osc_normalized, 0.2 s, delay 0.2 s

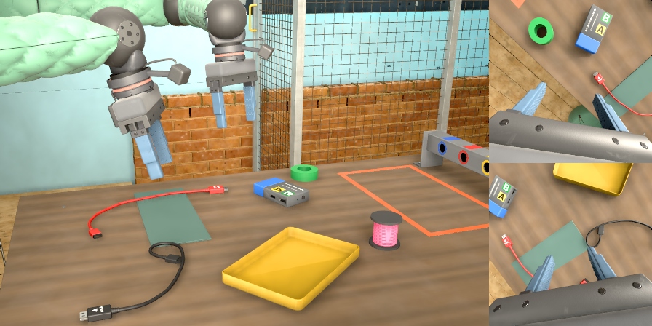R 812 -135 129, 25 11 -96, 28 -96 -3, 60. L 824 180 133, 13 -7 -99, -34 -94 2, 85. Camera 1228 -875 403, -33 89 -31, 94 34 0

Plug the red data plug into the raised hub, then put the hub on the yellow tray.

[-0.003, 0.279, -0.085, 0.032, -0.074, 0.076, 0.16, 0.182, -0.115, -0.148, -0.012, -0.033, -0.089, -0.49]
